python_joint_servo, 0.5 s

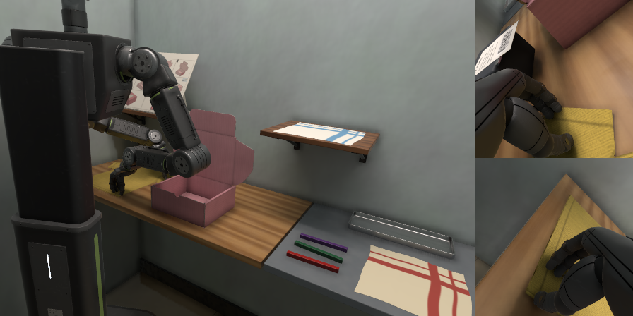R joints -9 32 -56 117 11 -46 -3, 229 -9 13, 2 3 -100, 46 89 4, 28, tips 13 19 105, 18 59 105, 3 59 105, -10 60 102, -23 62 92. L joints 47 -7 -84 49 84 -47 -62, 408 -167 13, 0 0 -100, 24 97 0, 28, tips 13 -18 104, 18 -59 105, 3 -59 105, -10 -60 102, -23 -62 92. Torso joints 849. Base. Camera -842 -570 528, 95 8 -29, 10 -99 7
right.servo_j([-0.152, 0.560, -0.973, 2.044, 0.200, -0.810, -0.050])
right.gripper.move(0.028)
right.move_thumb(0.013, 0.019, 0.105)
right.move_index(0.018, 0.059, 0.105)
right.move_middle(0.003, 0.059, 0.105)
right.move_ring(-0.010, 0.060, 0.102)
right.move_little(-0.023, 0.062, 0.092)
left.servo_j([0.812, -0.115, -1.465, 0.847, 1.467, -0.825, -1.091])
left.gripper.move(0.028)
left.move_thumb(0.013, -0.018, 0.104)
left.move_index(0.018, -0.059, 0.105)
left.move_middle(0.003, -0.059, 0.105)
left.move_ring(-0.010, -0.060, 0.102)
left.move_little(-0.023, -0.062, 0.092)
torso.move(0.849)
base.move(0.000, 0.000, 0.000)

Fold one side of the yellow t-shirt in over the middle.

right.servo_j([-0.150, 0.556, -0.975, 2.034, 0.200, -0.805, -0.051])
right.gripper.move(0.020)
right.move_thumb(0.012, 0.024, 0.105)
right.move_index(0.018, 0.055, 0.105)
right.move_middle(0.003, 0.054, 0.105)
right.move_ring(-0.010, 0.055, 0.102)
right.move_little(-0.023, 0.058, 0.092)
left.servo_j([0.817, -0.115, -1.481, 0.837, 1.485, -0.817, -1.099])
left.gripper.move(0.020)
left.move_thumb(0.013, -0.024, 0.104)
left.move_index(0.018, -0.055, 0.105)
left.move_middle(0.003, -0.055, 0.105)
left.move_ring(-0.010, -0.055, 0.102)
left.move_little(-0.023, -0.058, 0.092)
